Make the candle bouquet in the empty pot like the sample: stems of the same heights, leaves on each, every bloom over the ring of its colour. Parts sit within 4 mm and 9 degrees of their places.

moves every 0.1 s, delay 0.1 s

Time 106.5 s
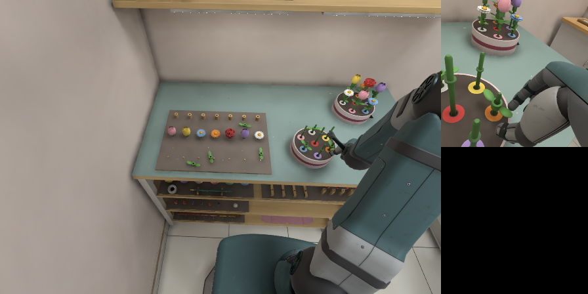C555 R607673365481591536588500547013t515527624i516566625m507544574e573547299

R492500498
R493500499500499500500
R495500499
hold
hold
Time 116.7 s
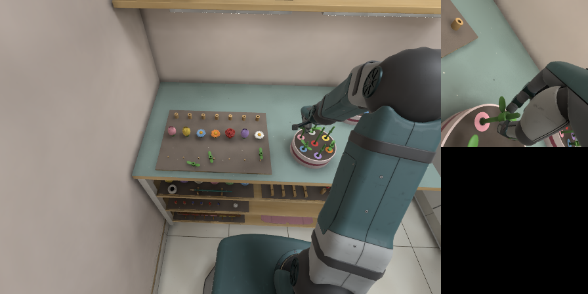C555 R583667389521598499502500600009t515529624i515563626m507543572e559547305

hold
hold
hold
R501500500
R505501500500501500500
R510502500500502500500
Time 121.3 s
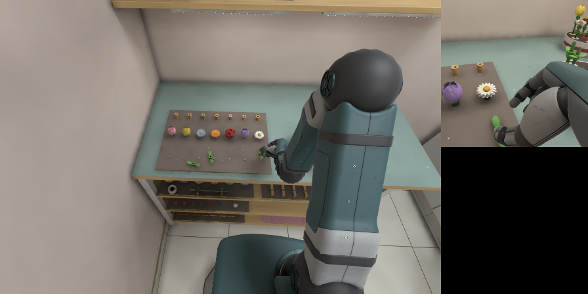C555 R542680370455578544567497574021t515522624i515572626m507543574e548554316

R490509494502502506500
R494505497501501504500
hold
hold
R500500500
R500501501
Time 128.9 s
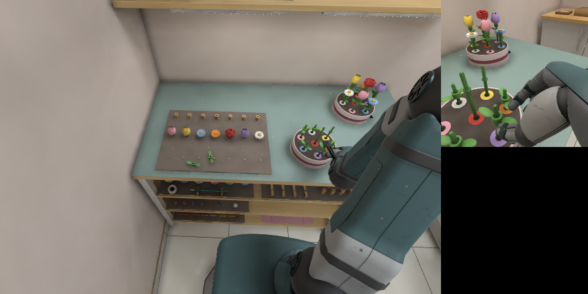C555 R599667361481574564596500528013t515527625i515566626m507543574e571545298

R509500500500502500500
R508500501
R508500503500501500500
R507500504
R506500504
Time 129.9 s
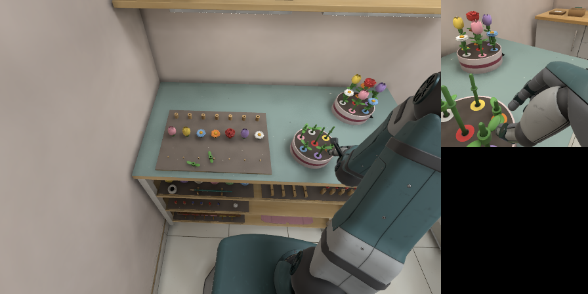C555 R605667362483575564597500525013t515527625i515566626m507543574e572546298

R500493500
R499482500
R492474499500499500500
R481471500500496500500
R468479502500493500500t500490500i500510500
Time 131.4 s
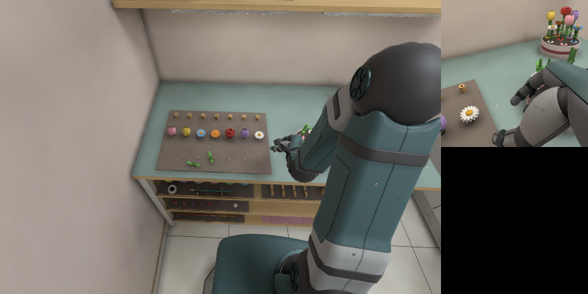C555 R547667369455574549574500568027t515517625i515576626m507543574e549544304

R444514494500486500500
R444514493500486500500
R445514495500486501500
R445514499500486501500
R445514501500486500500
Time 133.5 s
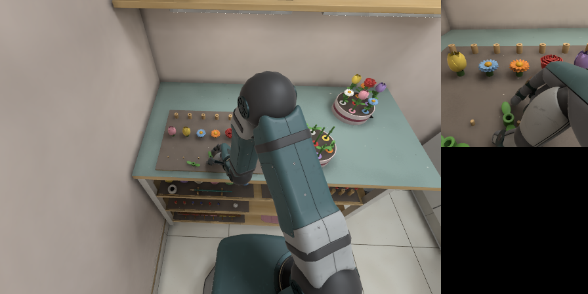C555 R488692371437574522534500594028t515517625i515577626m507543574e518568322

hold
Rt499505500i500494500
hold
Rt499505500i500494500
Rt499505500i500493500
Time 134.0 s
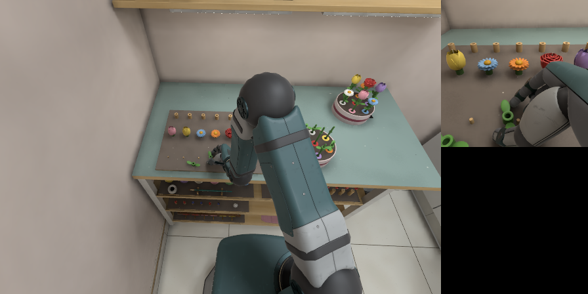C555 R489692371437574522534500594022t516521625i515572626m507543574e518568322

Rt499505500i500493500
Rt499505500i500493500
Rt499506500i500493500
Rt499506500i500493500
Rt499506499i500492499
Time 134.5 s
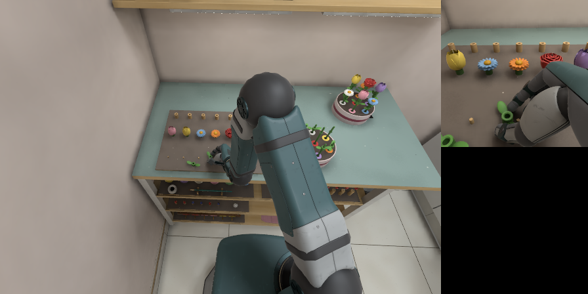C555 R489692371437574522534500594010t516528625i515562626m507543574e518567322

Rt499506499i501492499
Rt499506500i501493500
Rt499500500i500498500
Rt499501499i500498499m500500499
Rm500500498
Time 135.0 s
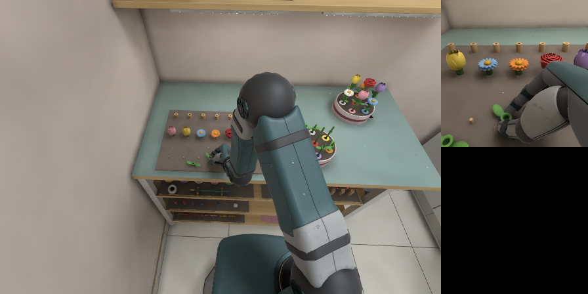C555 R489692371437574522534500594005t516530625i516557626m507543574e518567322

Rt500502499
Ri500499499
hold
hold
hold
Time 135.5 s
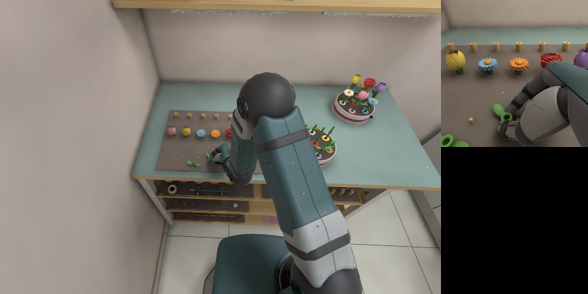C555 R489692371437575522534500594005t516530624i516557625m507543572e518568322

R503488502500501500500
R508476503500502500500
R520468506500505500500
R532465511500508500500
R540465514500509500500
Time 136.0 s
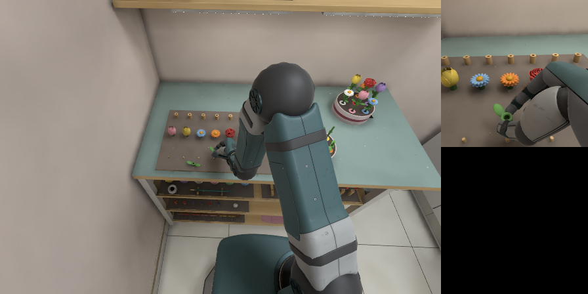C555 R497680374439574527540500592005t516530624i516557625m507543572e525556315

R543466514500510500500
R544467513500510500500
R545468512500511500500
R547471511500511500500
R549473511500511500500
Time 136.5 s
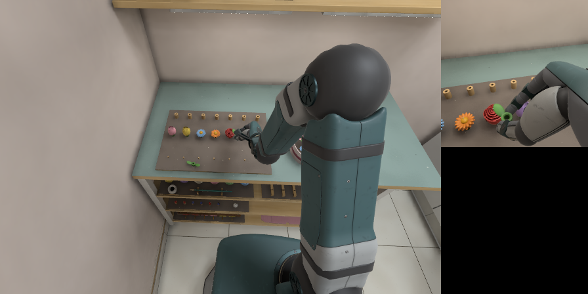C555 R520662381445574538557500582005t516530624i516557625m507543572e539544303

R550475510500511499500
R552477509500511499500
R553479508500512500500
R554482507500512500500
R556486505500512500500
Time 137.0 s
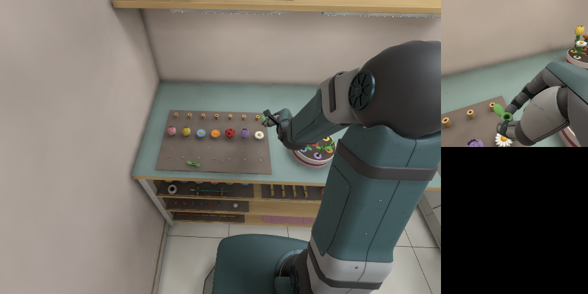C555 R547650386454574549573501568005t516530624i516557625m507543572e548538293

R556489503500512499500
R557492502500512499500
R558496500500512500500
R558500498500512500500
R558504497500512499500
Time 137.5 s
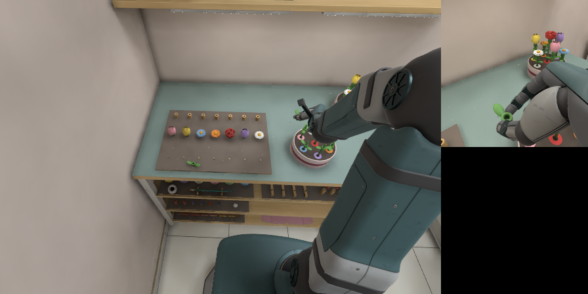C555 R577647387466574558586501550005t516530624i516557625m507543572e556538291

R558507495500511499500
R557510494500511499500
R556513492501511500500
R552516491500510500500
R542515492500508500500
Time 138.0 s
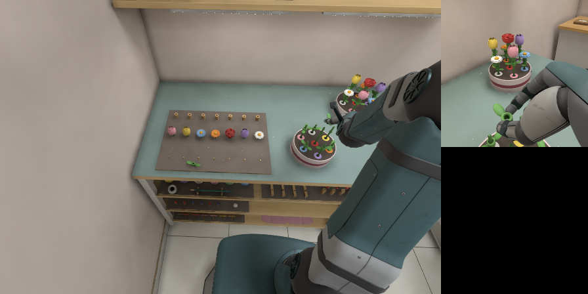C555 R606652384478574563595500532005t516530624i516557625m507543572e567543296

R530513494500506500500
R516508496
R506502498500501499500
hold
R501500499
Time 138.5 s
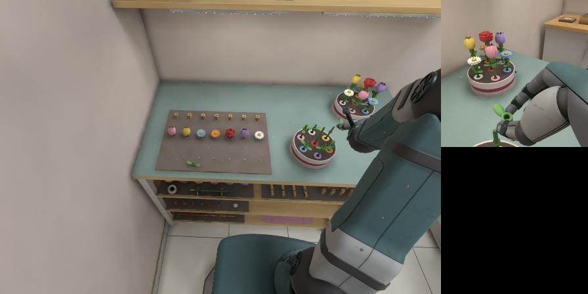C555 R614656383482574564596500527005t516530624i516557625m507543572e571545298

hold
hold
R494502506500498500500
R489506511500497500500
R490510510
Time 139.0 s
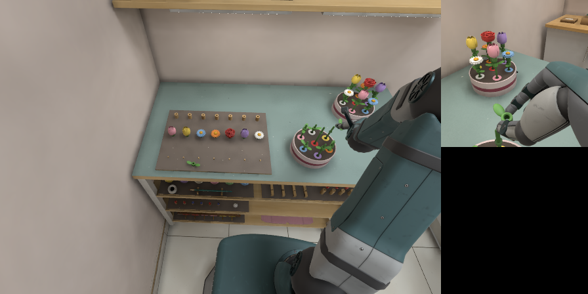C555 R612657385480574564596500529005t516530624i516557625m507543572e571546299

R494511505500499500500
R498513502
R499515501
R499516501500500500500
R500516500
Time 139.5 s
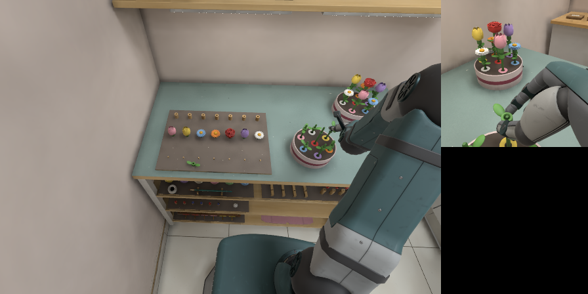C555 R611664386479574564595500531005t516530624i516557625m507543572e573551304

R500510500
hold
hold
hold
Rt500501500i500499500
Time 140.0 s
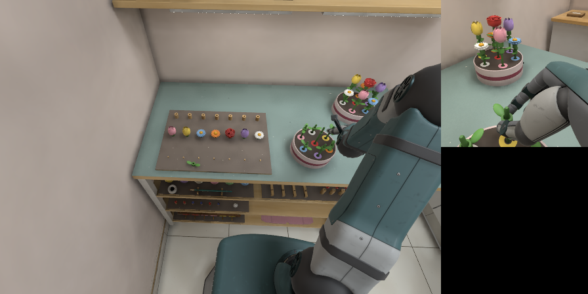C555 R611667386479574564595500531005t516530624i516557625m507543572e574552306

Rt500501500i500499500
Rt500498500i500502500
Rt500495500i499504500
Rt500495500i499505500
Rt500497500i499507500m500500501
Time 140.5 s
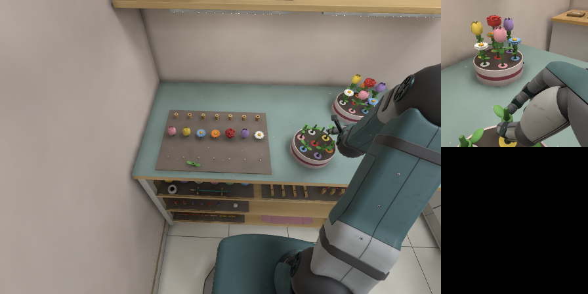C555 R611667386479574564595500531010t516527624i515560625m507543572e574552306

Rt500501500
Ri500504500
Rm500500501
hold
R500501497
R501501493500501500500
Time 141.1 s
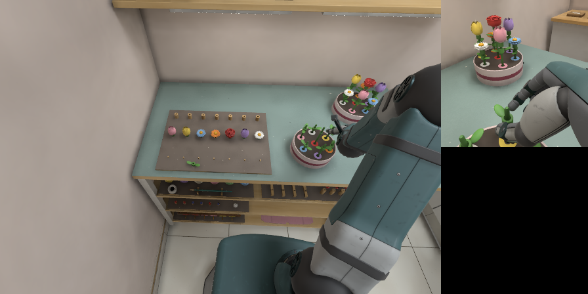C555 R611667386479574564595500531012t516527624i515566625m507543574e574552306

R503500491
R504500492500501500500
R506500494500502500500
R507500496
R506500497500501500500
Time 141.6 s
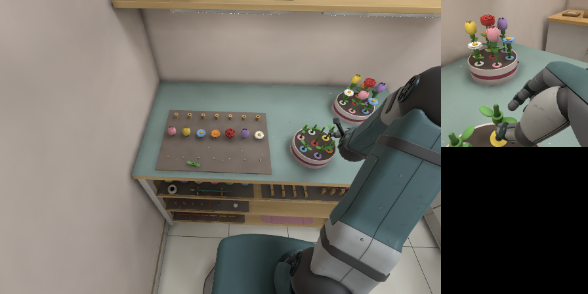C555 R613667382481574564596500528012t516527624i515566625m507543574e575552304

hold
hold
R501500500
hold
hold
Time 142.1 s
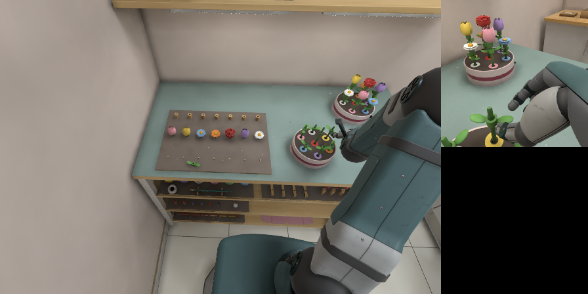C555 R614667382482574564596500527012t516527624i515566625m507543574e575552304

hold
R498500500
R497500499
R496499499
R496499500500499500500
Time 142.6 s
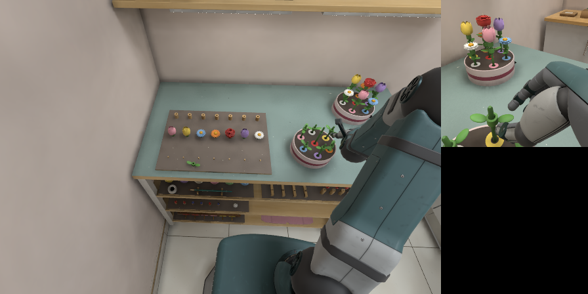C555 R613667382481574564596500528012t516527624i515566625m507543574e575551304

R496499500
R495500500
R495500501500499500500
R496500501
hold
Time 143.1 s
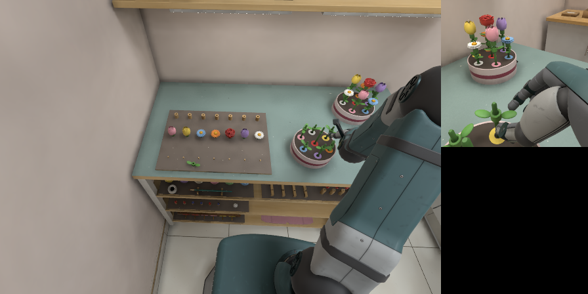C555 R611667382480574564596500529012t516527624i515566625m507543574e574551304

hold
hold
R499489500
R499476499
R495465499500499500500
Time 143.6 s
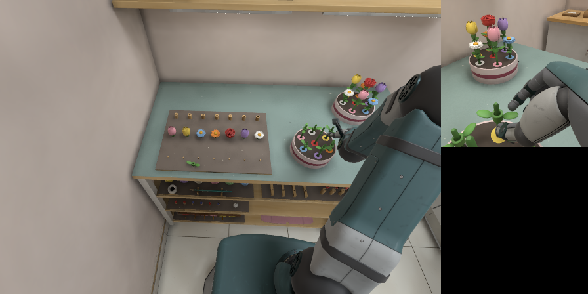C555 R610664382480574564596500529012t516528624i515566625m507543574e572548301

R490460499500498500500
R478467498499496499500
R466479496498493499500
R457494496498491499500
R452507496498490499500
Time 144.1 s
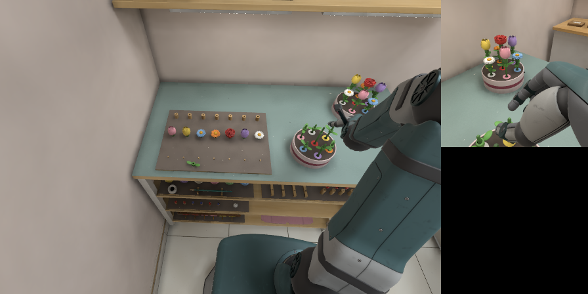C555 R599648380476576561593499537012t516528624i515566625m507543574e562538290

R449513496498489499500
R449514496498489499500
R449514495498488499500
R448514495498488499500
R447514495498487499500
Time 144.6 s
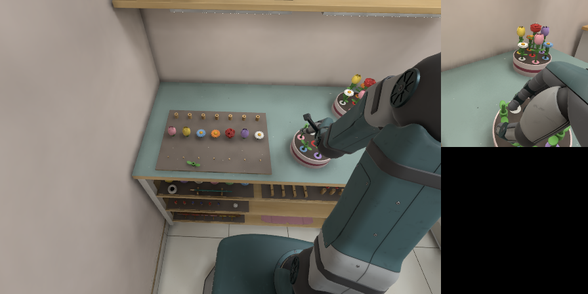C555 R573655377466578552583499555012t516528624i515566625m507543574e555538293

R448514496498487499500
R448514496498487499500
R448513496498487499500
R448513495499486499500
R447514495499486499500
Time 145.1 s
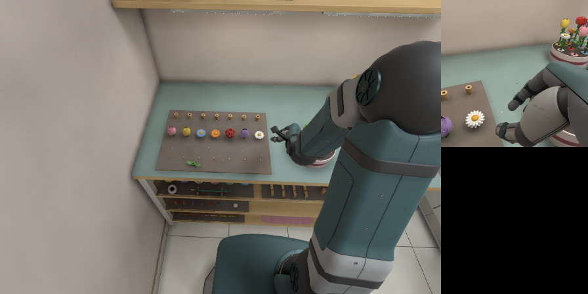C555 R546663374457581540568499574012t516528624i515566625m507543574e547541298

R447514495499486499500
R447514495498486499500
R448513495498486499500
R448513495499486498500
R448513495499486498500
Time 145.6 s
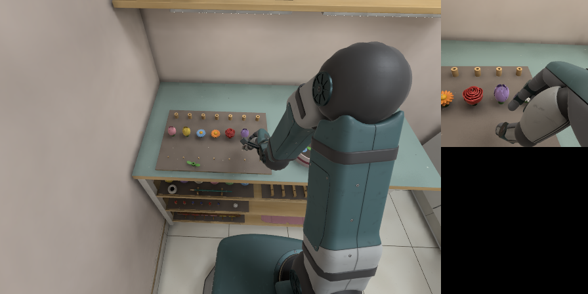C555 R519670371451583526546500589012t516528624i515566625m507543574e536545304

R447513495499486499500
R447514495499486499500
R448514495500487498500
R448513495500487498500
R451512495499488499500
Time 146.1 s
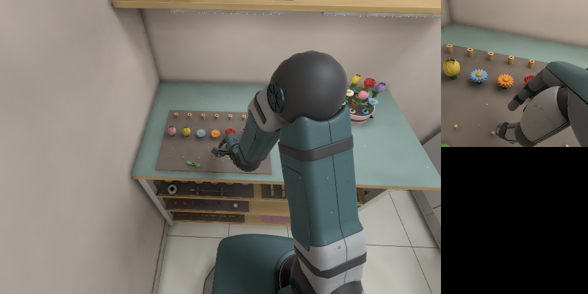C555 R491678368450586512522499597012t516528624i515566625m507543574e522551309

R460510495499491499500
R471507496500493499500
R484503498
hold
hold
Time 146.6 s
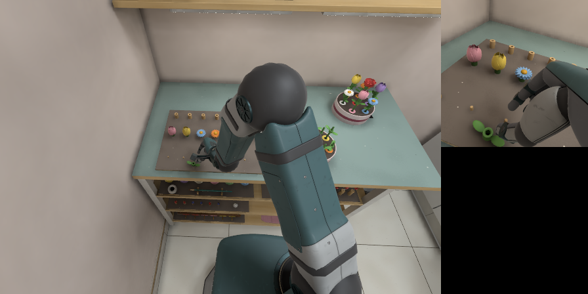C555 R476682366450587505509500600012t516528624i515566625m507543574e516555309

hold
R495503497500499500500
R490508494500497500500
R488515494500497500500
R489519494500497500500
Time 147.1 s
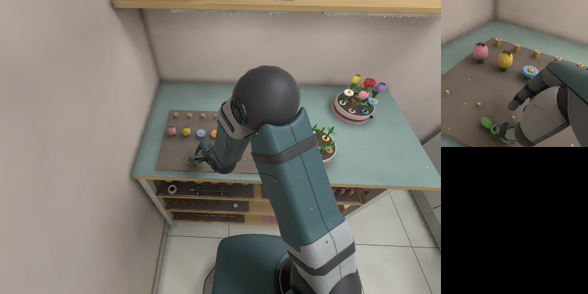C555 R472686364450587503506500600012t516528624i515566625m507543574e513558311

R493518496
R498515499
R500509500
hold
hold
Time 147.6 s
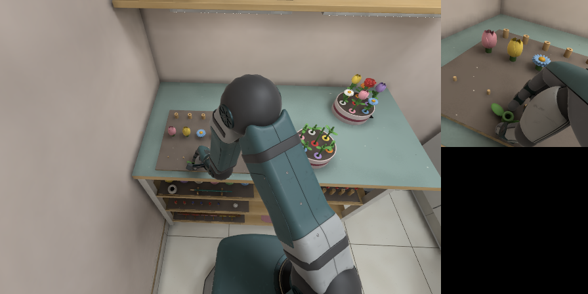C555 R471692363450587503505500600012t516528624i515566625m507543574e510563314

Rt499505500i500495500
hold
Ri500495500
Rt500505500i501494500
Rt500505500i501495500
Rt500503500
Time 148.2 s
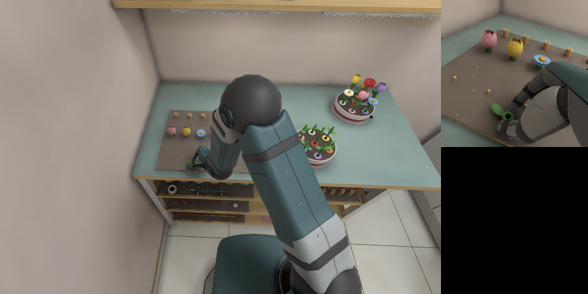C555 R471692363450587503505500600004t516532625i516560626m507543574e510563314

R501499500t500502499i500498499m499500499
R503491500500501500500
R509482501500502500500m500500498
R525479502500505500500
R541481504500509500500
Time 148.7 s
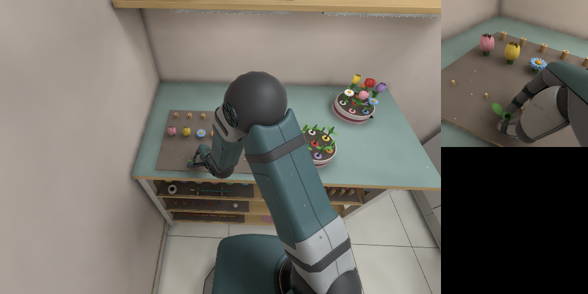C555 R474687363450587504507500600004t516533624i516559626m506544573e514557311

R549483505500511500500
R552484505500511500500
R553484505500512500500
R554484506500513500500
R554485506500513500500
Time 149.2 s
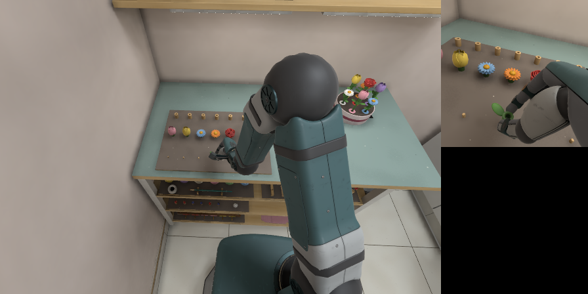C555 R500678366451586514528500596004t516533624i516559626m507543572e529548307

R554485505500513499500
R555485505500513499500
R555484506500513499500
R555484506500514500500
R555484506500514500500
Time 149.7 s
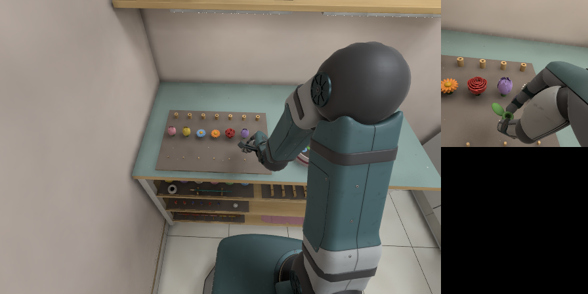C555 R528669369456586525550500587004t516533624i516559626m507543572e542542300

R555484506500513499500
R555484506500513499500
R555484505500513500500
R556484505500513500500
R556484505500512499500
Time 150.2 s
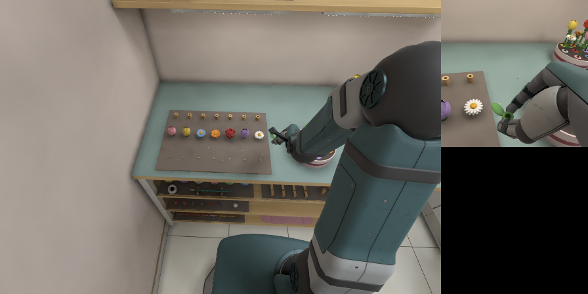C555 R556661372464586535569500572004t516533624i516559626m507543572e552538292

R556484506500512499500
R555484505500512500500
R555484505500512500500
R555484505500511500500
R552485505500510499500
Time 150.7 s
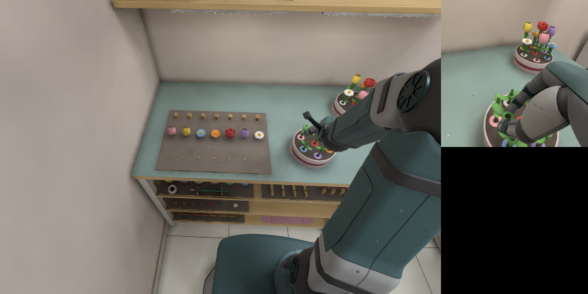C555 R585652375472586542583500555004t516533624i516559626m507543572e558537287

R543491504500507499500
R531496502500505499500
R517499501500503500500
R507500499
R502500499
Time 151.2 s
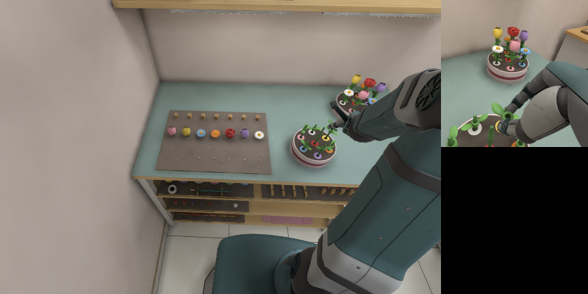C555 R601649377477587544589500546004t516533624i516559626m507543572e562537288

hold
R499501501
R493503504500498500500
R486505508500496500500
R487508507
